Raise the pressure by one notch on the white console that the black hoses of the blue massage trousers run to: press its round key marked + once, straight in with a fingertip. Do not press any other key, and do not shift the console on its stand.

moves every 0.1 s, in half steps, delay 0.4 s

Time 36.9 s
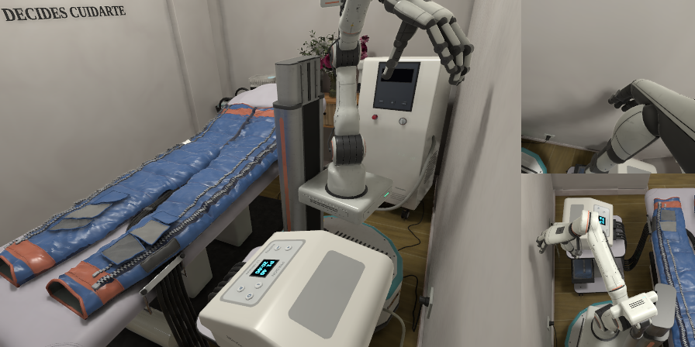C527 R595537439500600499571499430136t521485675i530648677m506649678r482650673l460647646e575533543

hold
Rt510505502i500505498m500501500
Rt552537501i502521490m500513498r500506498l500501499
Rt582581481i505540476m500532493r498517494l496506496
Rt572616452i507548465m500549483r495541479l491514490
Rt516624433i506535472m501552471r494541476l485526478
Rt476589446i503518484m501535475r495534475l487524478
Rt472543474i502508492m501513488r498513489l491514486
Rt485511495m500503497l496506493
Rt497493510i502491508m500464520r501482514l499498501
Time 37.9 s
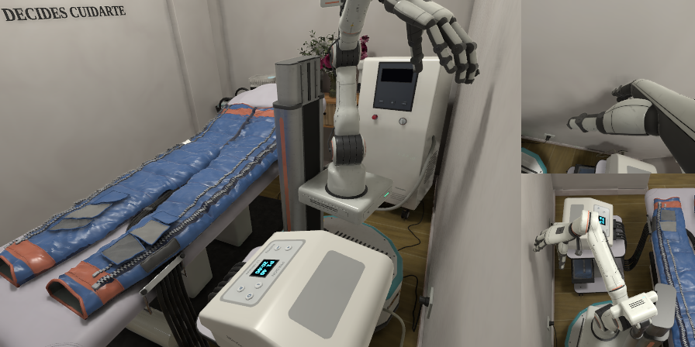C527 R595537439500600499571499430102t604558660i534681659m505681671r480669666l457649645e575533543

Rt489483520i502483514m500385514r504416528l503465519
Rt477475523i504473521m501353458r509362487l516405508
Rt466474517i503470519m502392420r509377429l523389461
Rt473487506i501475514m501460429r506436418l517423434
Rt487492502r502489452l510478444
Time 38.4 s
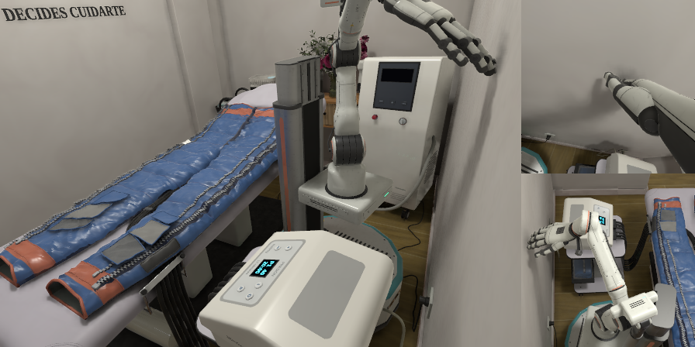C527 R595537439500600499571500429036t583643610i538698645m506702659r476697647l445668628e575533543

Rt498496500i499493503m500500490l504501476
Rt500496502m500502493r500502493l501502491
R489506497t500497501
R470514492499500498500t500499500r500500497
R448526487499500496500t499500500r500500499
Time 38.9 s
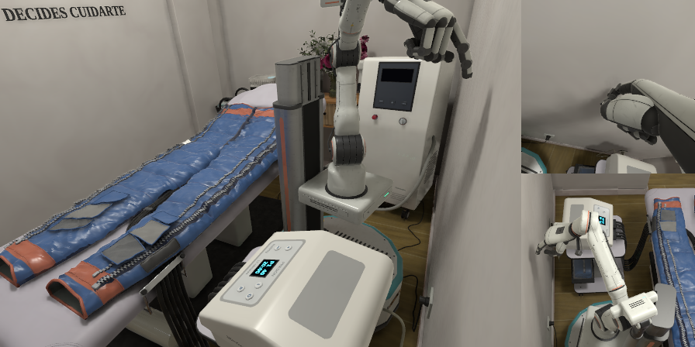C527 R595536439500600499571499430000t547614633i541658672m508555597r486552589l468552583e575533543

R427536480499500496500t499500500
R414542478497500497500
R410546477497500497500
R412546479499500496500
R414546478499500496500
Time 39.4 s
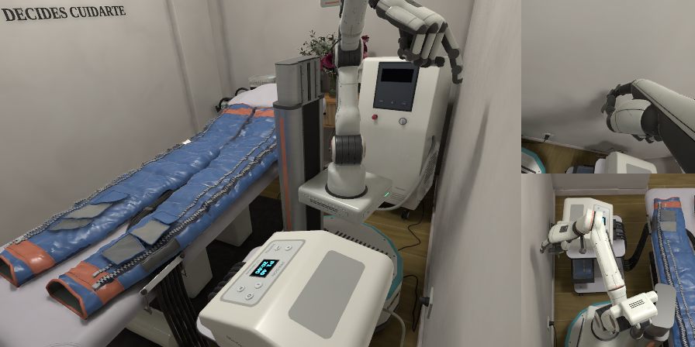C527 R587541437502600498571497430000t547611634i541656673m508557591r486553584l469553578e581533542

R411546477499500498500
R411546477499500498500
R413546476498500499500
R414548478498500499500
R412550479499500498500
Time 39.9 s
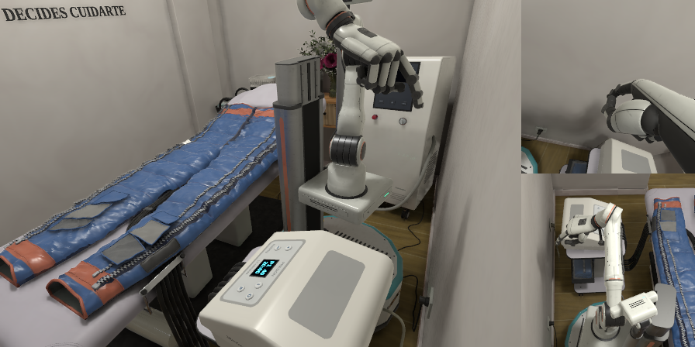C527 R563553431507600495571492430000t546611634i541656673m508557591r486553584l469553578e584531531

R413548476499500496500
R413548476497500497500
R416548478498500499500
R415552476498500499500
R417552475498500499500
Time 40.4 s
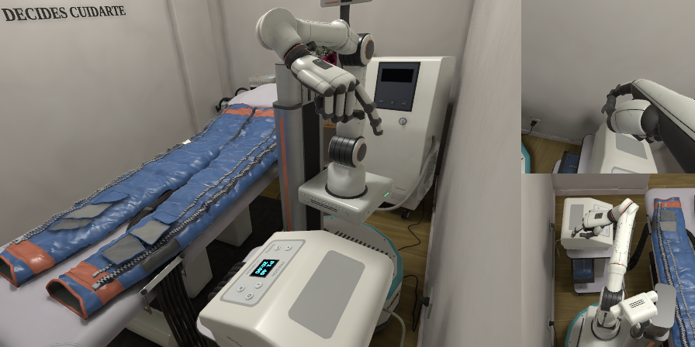C527 R538566424511599494571488430000t546611634i541656673m508557591r486553584l469553578e574529517

R418552477498500499500
R420552476497500497500
R422554476497500497500
R421556474498502499500
R423558475496502499500
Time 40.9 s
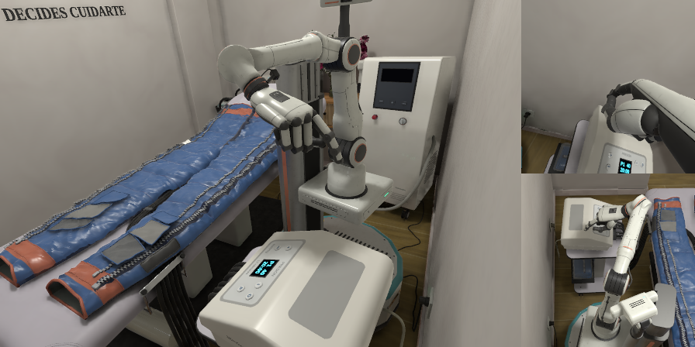C527 R515581417515598491570483431000t546611634i541656673m508557591r486553584l469553578e557531504

R425562475496500499500
R433566472497500497500
R443570471497500497500
R466562477
R487548485
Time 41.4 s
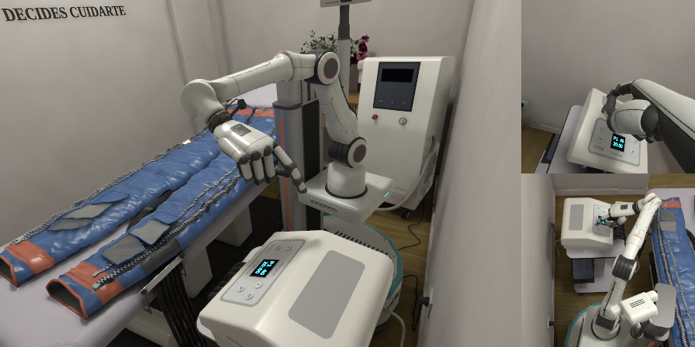C527 R492596410520597489569478431000t546611634i541656673m508557591r486553584l469553578e537539493

R502526491497500503500
hold
hold
R502498499
hold
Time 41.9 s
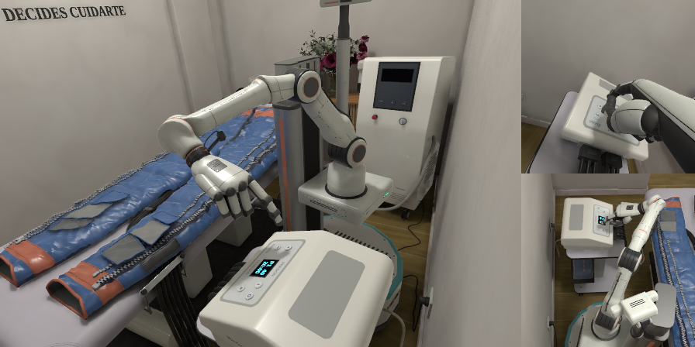C527 R482612405523597488569475432000t546611634i541656673m508557591r486553584l469553578e527547487

R503512497
R506530494
R510544491
R514546490
R514538492
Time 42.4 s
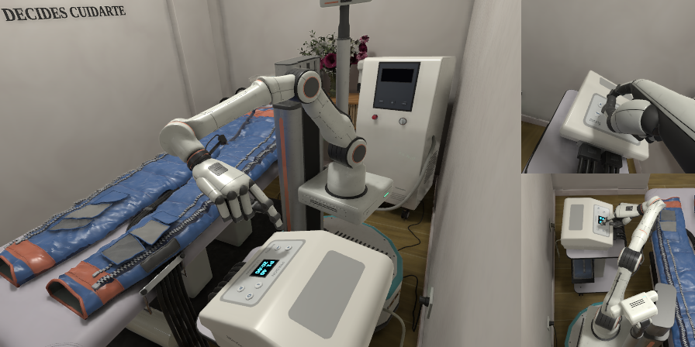C527 R482614404522597487569475432000t546611634i541656673m508557591r486553584l469553577e527547487

R511522495
R506512498
R506510498
R506510498
R506510498
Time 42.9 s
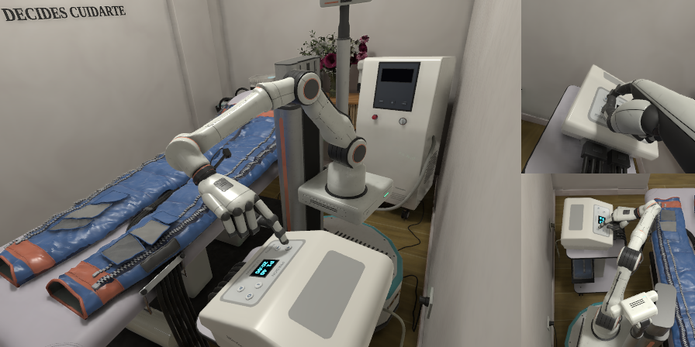C527 R484625401522597487569475432000t546611634i541656673m508557591r486553584l469553578e527548485

R506512498
R508514498i500500499
R508514498
hold
R508512498506500505500i501500500
